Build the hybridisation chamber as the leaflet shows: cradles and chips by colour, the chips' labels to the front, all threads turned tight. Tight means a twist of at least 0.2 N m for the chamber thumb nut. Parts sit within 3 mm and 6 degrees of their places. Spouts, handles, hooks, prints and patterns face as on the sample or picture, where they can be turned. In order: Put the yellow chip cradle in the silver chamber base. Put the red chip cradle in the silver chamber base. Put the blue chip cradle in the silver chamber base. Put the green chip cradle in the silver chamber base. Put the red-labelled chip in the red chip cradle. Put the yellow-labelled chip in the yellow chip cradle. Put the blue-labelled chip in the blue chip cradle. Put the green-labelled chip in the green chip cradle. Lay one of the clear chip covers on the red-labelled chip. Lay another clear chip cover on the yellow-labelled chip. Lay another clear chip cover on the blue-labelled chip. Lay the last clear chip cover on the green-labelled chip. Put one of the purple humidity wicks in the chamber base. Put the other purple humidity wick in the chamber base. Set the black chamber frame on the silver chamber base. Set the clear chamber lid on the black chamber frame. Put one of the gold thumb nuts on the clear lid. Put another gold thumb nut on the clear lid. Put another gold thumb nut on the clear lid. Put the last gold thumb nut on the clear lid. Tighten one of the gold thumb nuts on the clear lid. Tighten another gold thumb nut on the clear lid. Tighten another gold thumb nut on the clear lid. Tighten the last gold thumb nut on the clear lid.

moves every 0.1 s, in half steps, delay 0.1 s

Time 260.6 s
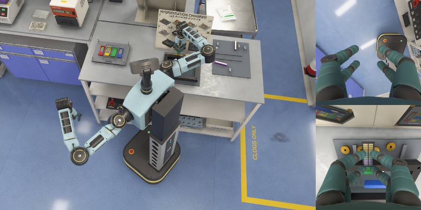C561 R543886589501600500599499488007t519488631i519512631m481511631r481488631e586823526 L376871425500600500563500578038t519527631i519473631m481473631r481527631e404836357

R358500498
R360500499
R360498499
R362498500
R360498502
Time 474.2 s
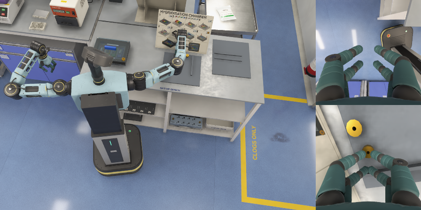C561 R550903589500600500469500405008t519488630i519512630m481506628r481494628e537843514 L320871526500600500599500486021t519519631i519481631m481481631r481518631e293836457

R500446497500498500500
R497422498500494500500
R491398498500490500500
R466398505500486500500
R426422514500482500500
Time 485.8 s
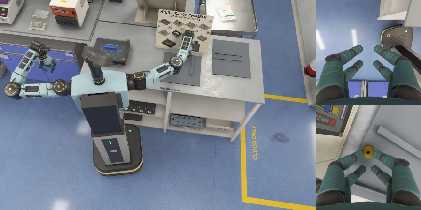C561 R563903588500600500537500407016t519484631i519516632m481513631r481487631e535844516 L320871526500600500599500486021t519519631i519481631m481481631r481518631e293836457

Rt500506498i500490497m500493497r500507497
Rt500506498i500490497
Rt500505499i500492497m500495498r500505498
Rt500505498i500492497m500495498r500505498
Rt500506498i500491497m500494498r500505498
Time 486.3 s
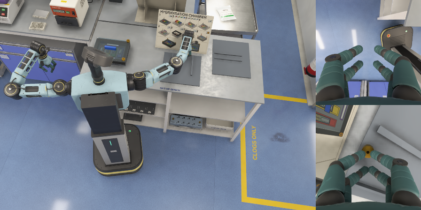C561 R563903588500600500537500407008t519487630i519511630m481507629r481493629e535844516 L320871526500600500599500486021t519519631i519481631m481481631r481518631e293836457

Ri500490496m500494497r500506497
Rt500507497i500489495m500493497r500507497
Rt500508497i500487494m500492496r500509496
R500496497
R500488497
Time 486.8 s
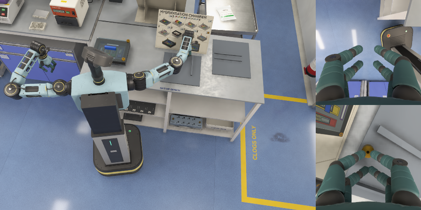C561 R563903588500600500537500407008t519487630i519511630m481506628r481494628e535844516 L320871526500600500599500486021t519519631i519481631m481481631r481518631e293836457

R500476497
R498460499
R498440499
R500418497
R500404497
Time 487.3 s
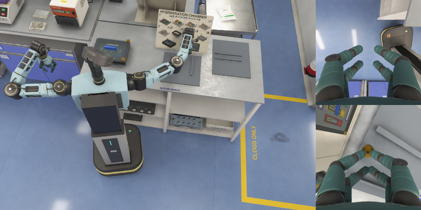C561 R563895588500600500537500407008t519487630i519511630m481506628r481494628e536842516 L320871526500600500599500486021t519519631i519481631m481481631r481518631e293836457

R500402497
R498424496
hold
R498486499
hold
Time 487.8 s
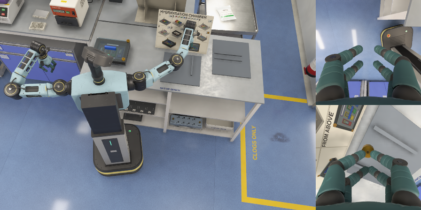C561 R563880588500600500537500407008t519487630i519511630m481506628r481494628e535837517 L320871526500600500599500486021t519519631i519481631m481481631r481518631e293836457

hold
hold
hold
B501503500
B503512500
B507525500
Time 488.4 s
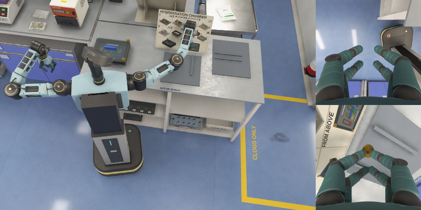C561 R563880588500600500537500407008t519487630i519511630m481506628r481494628e535837517 L320871526500600500599500486021t519519631i519481631m481481631r481518631e292836457

B510538500
B513548500
B515555500
R498498496 B516558500
B515557500
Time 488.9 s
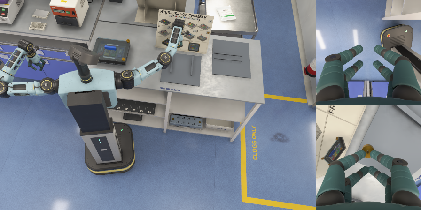C561 R540880591500600500537500407008t519487630i519511630m481506628r481494628e513837520 L297871529500600500599500486021t519519631i519481631m481481631r481518631e270837460

B514554500
B513547500
B511538500
R504502498 B507527500
B504514500
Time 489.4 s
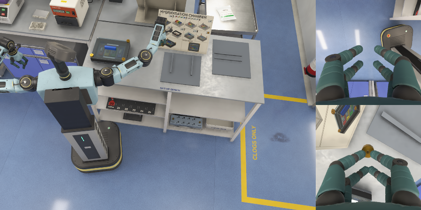C561 R511879595500600500537500407008t519487630i519511630m481506628r481494628e484837524 L268872533501600500599499486021t519519631i519481631m481481631r481518631e242837465

hold
hold
hold
hold
hold
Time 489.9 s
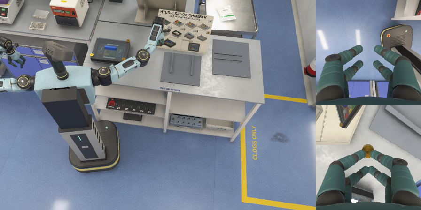C561 R509881596500600500537500407008t519487630i519511630m481506628r481494628e481837525 L266871534500600500599500486021t519519631i519481631m481481631r481518631e239837465

R488498499
R483502499
R465502503
R444500508500496500500
R415498513500490500500
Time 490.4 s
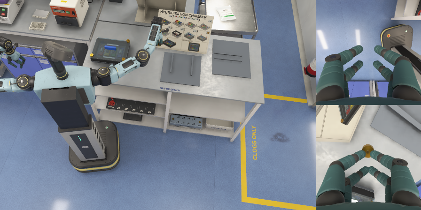C561 R506881596500600500537500407008t519487630i519511630m481506628r481494628e481838524 L266871534500600500599500486021t519519631i519481631m481481631r481518631e238836465

R392498516500484500500
R377498520499480502500
R370498519500476503500
R367498519500472503500
R366498521502470501500
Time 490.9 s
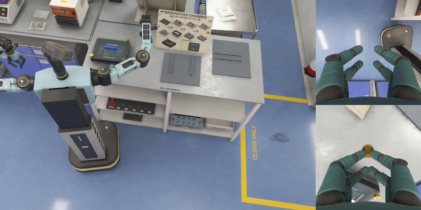C561 R481881600500600500549500413008t519487630i519511630m481506628r481494628e480840525 L266871534500600500599500486021t519519631i519481631m481481631r481518631e238836465

R366498521500468500500
R366498521499466502500
R366498521499464502500
R367498522500464503500
R367498522502466501500
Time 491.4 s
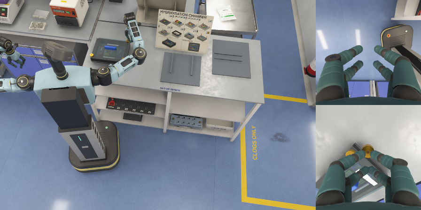C561 R455881605500600500567500426008t519487630i519511630m481506628r481494628e475841532 L265871534500600500599500486021t519519631i519481631m481481631r481518631e238836465

R369498521502466501500
R369498521500466500500
R369498521500466500500
R367498519500468500500
R367500519502470501500
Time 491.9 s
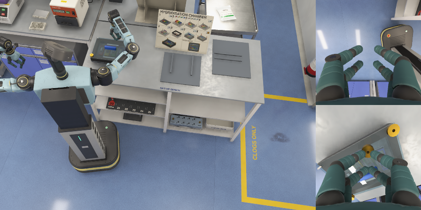C561 R427881610500600500584499445008t519487630i519511630m481506628r481494628e461842544 L265871534500600500599500486021t519519631i519481631m481481631r481518631e238837465

R369498521502472501500
R371498520502472501500
R380502519502476501500
R393508514502482501500
R423514509
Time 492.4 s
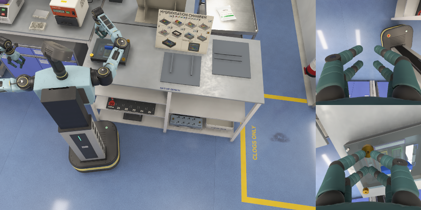C561 R399881615500600499593499464008t519487630i519511630m481506628r481494628e441840553 L265871534500600500599500486021t519519631i519481631m481481631r481518631e238837465

R454520505
R479516501502498501500
hold
R501502498
hold
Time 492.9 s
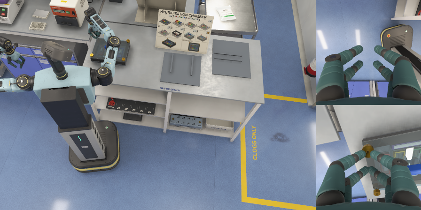C561 R388884616500600500595500469008t519487630i519511630m481506628r481494628e432840554 L265871534500600500599500486021t519519631i519481631m481481631r481518631e238837465

hold
hold
hold
R507500498
hold
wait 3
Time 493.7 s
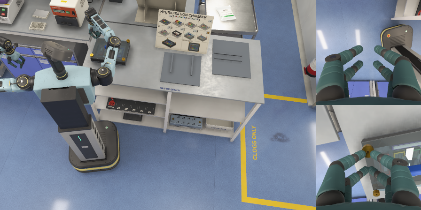C561 R388884616500600500595500469008t519487630i519511630m481506628r481494628e432841554 L265871534500600500599500486021t519519631i519481631m481481631r481518631e238837465

hold
R500502500
R497506500
R498510499
R500510497
R501510498
R501510498
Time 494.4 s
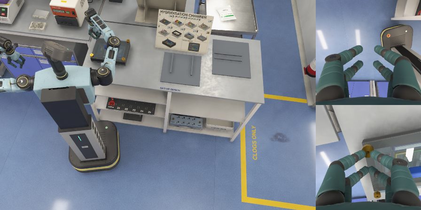C561 R388886617500600500595500469008t519487630i519511630m481506628r481494628e432841554 L265871534500600500599500486021t519519631i519481631m481481631r481518631e238837465

R502510497
R502510497
R504498498
hold
hold
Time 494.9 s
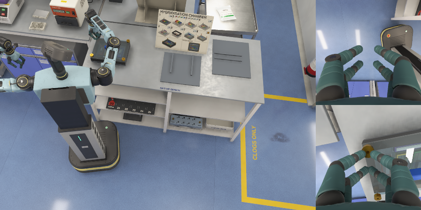C561 R387887617500600500595500469008t519487630i519511630m481506628r481494628e432842554 L265871534500600500599500486021t519519631i519481631m481481631r481518631e238837465

R502496497
hold
hold
R502488497
R504480498
R504480498
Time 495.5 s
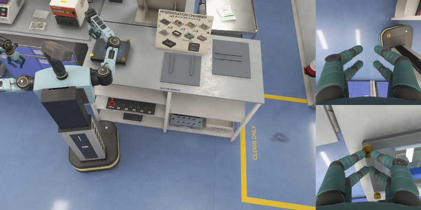C561 R388886617500600500595500469008t519487630i519511630m481506628r481494628e432841554 L265871534500600500599500486021t519519631i519481631m481481631r481518631e238837465

hold
hold
hold
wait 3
R502504497
R501508496
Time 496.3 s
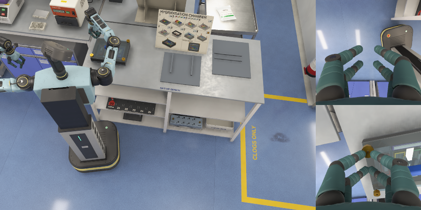C561 R388884617500600500595500469008t519487630i519511630m481506628r481494628e432840554 L265871534500600500599500486021t519519631i519481631m481481631r481518631e238837465

R501512498
R501510498
R501510498
R502510497
R502510497
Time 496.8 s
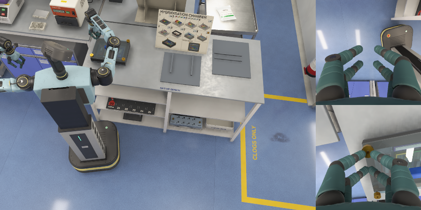C561 R388887617500600500595500469008t519487630i519511630m481506628r481494628e432841554 L265871534500600500599500486021t519519631i519481631m481481631r481518631e238837465

R502510497
R502512497
R504510498
R504508498
R504498498i500494497m500491496
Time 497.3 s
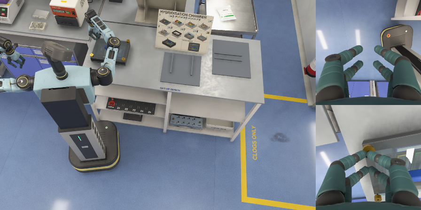C561 R387889617500600500595500469000t519489629i519503626m481506628r481494628e432842554 L265871534500600500599500486021t519519631i519481631m481481631r481518631e238837465

Ri500497499
hold
hold
hold
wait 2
Rm500492496r500508496
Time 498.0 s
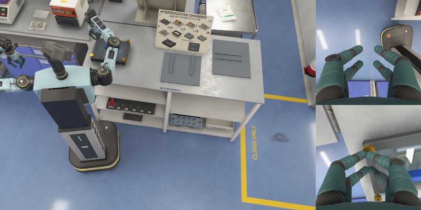C561 R387888617500600500595500469000t519489629i519502626m481506628r481494628e432842554 L265871534500600500599500486021t519519631i519481631m481481631r481518631e238837465

hold
R505500496m500493496r500507496
Rt500503499i500501500m500498498r500502498
Rt500498501i500508503m500506501r500494501
Rt500495502i500513505m500512503r500488503
Rt500494502i500512504
Rt500495501
R501498498t500498500m500503501r500497501
Ri500502500
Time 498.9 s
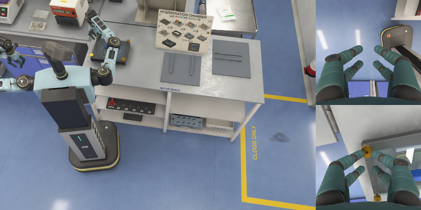C561 R388889617500600500595500469015t519484631i519514631m481517631r481483631e432842554 L265871534500600500599500486021t519519631i519481631m481481631r481518631e238837465

hold
hold
Rm500499500r500501500
hold
hold
R500498497
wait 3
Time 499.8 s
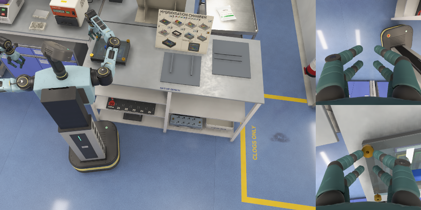C561 R387888617500600500595500469017t519483631i519516631m481517631r481483631e432842554 L265871534500600500599500486021t519519631i519481631m481481631r481518631e238837465

R504488498500498500500t500498500i500503500m500502500r500498500 L522500504500496500500
R505478496500494500500 L544500511500488500500
R515474497500486500500r500498500 L573504523500470500500
R530474497500478500500 L593506533500450500500
R548478496500470500500 L613510540500428500500
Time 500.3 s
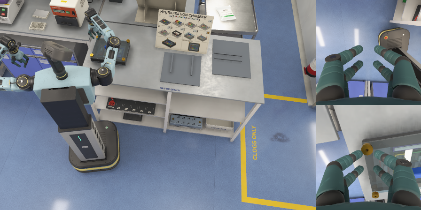C561 R388885616500600500596500473022t519481631i519519631m481518631r481482631e432841554 L273872537500600500600500497021t519519631i519481631m481481631r481518631e238835469

R562482494500462500500 L626512546500412500500
R576488493500450500500 L632514548500400500500e530454623
R584492491500438500500 L634512549501390498500
R590496491499432502500 L634512549501382498500
R593496490500428500500 L634512549501378498500
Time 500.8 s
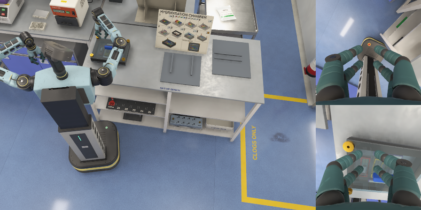C561 R403882616500600501600500508022t519481631i519519631m481519631r481481631e442840552 L299875547500600499579501561021t519519631i519481631m481481631r481519631e242826493

R593496490500424500500 L634514549501374498500
R590496491498422499500 L635514550503370500500e591466612
R590496491498420499500 L634514549503368500500e603466603
R590496491498420499500 L634514549503368500500
R592496492500422500500 L632512551501368498500
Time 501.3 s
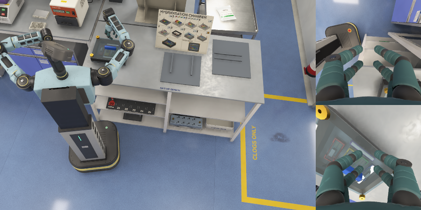C561 R422882615500600500580500560022t519481631i519519631m481519631r481481631e455840547 L327878558499600499498501600021t519519631i519481631m481481631r481519631e259818518

R590496491500424500500 L632512551501370498500
R590496491500426500500 L632514551501376498500
R587496491500428500500 L631514549503380500500
R582496492500436500500 L631514549503386500500
R574498491500446500500 L631512549504394498500
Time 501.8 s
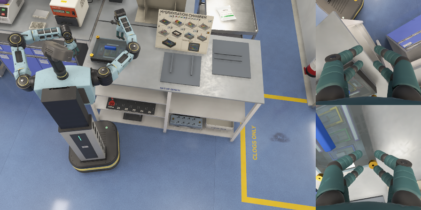C561 R442881613499600500536500593022t519481631i519519631m481519631r481481631e465839541 L356881569499600499419500559021t519519631i519481631m481481631r481519631e286816534

R562502492500458497500 L623512546504408498500
R549506492500466497500 L611510542504422498500
R534510495500476497500 L586508533504444498500
R524512495500484500500 L560506523502462497500
R511510496500490500500 L533502513
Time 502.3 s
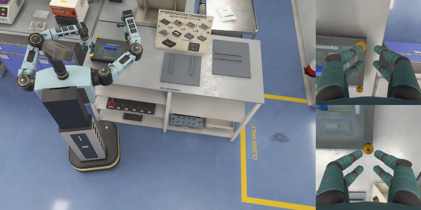C561 R454883612500600500509500600022t519481631i519519631m481519631r481481631e469839538 L379884579499600499400499504021t519519631i519481631m481481631r481519631e313819538

R502504497 L514500505
hold
hold
hold
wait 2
R495498496
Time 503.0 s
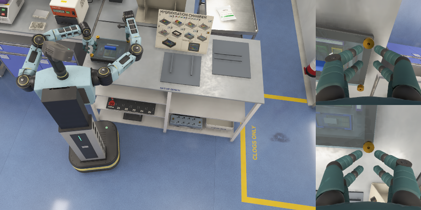C561 R455884612500600500506500600022t519481631i519519631m481519631r481481631e470839538 L383884580500600500400500498021t519519631i519481631m481481631r481519631e318820538

R494496498
hold
hold
hold
R497508498 L498510499
R494518498t500505500i500495500m500494500r500505500 L498520499t500495500i500504500m500505500r500495500
